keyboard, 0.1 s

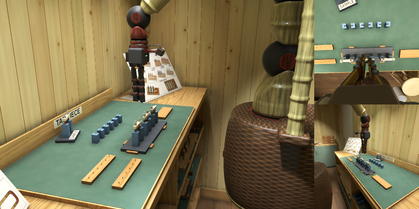R -65 271 997, 0 100 -1, 27 1 96, 7. Camera 444, 0 29 96, 100 0 0

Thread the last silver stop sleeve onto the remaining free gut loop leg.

> d9 w22 x7
